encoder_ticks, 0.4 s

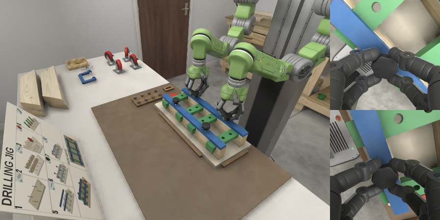R joints -18 -14 64 66 112 157 148, 464 -73 984, -1 0 -100, 95 -30 -1, 9, tips 19 -12 144, 18 13 144, -18 11 144, -18 -11 144. L joints -9 -21 71 65 64 -153 -151, 464 136 984, 0 0 -100, 72 -70 0, 10, tips 20 12 145, 18 -14 146, -18 -12 145, -18 11 145. Torso joints 793. Base. Camera 997 521 1481, -40 -68 -61, -85 52 -1
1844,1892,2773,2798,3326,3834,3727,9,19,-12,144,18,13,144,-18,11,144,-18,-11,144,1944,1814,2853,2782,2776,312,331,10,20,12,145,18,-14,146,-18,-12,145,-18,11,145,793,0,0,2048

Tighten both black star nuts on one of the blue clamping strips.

1847,1927,2702,2860,3244,3926,3996,0,18,13,130,19,-24,120,-17,-24,122,-17,24,121,1944,1864,2753,2869,2878,197,74,0,18,-10,134,20,18,128,-16,14,130,-16,-17,129,793,0,0,2048
